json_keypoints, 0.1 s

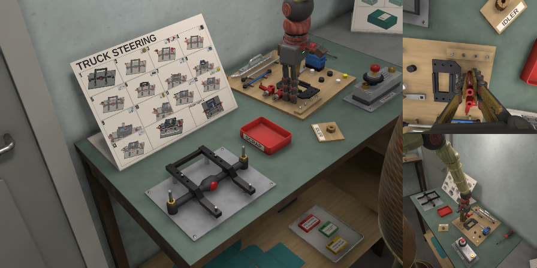R 587 -22 910, 0 0 -100, -32 95 0, 12. Base. Camera -200 773 1621, 68 -40 -61, -55 -83 -7
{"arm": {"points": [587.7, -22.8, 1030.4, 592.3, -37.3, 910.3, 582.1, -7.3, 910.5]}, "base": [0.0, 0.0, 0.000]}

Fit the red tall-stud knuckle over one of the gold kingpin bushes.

{"arm": {"points": [587.5, -23.3, 1041.0, 590.3, -32.3, 921.0, 583.9, -13.4, 921.1]}, "base": [0.2, 0.0, 0.000]}
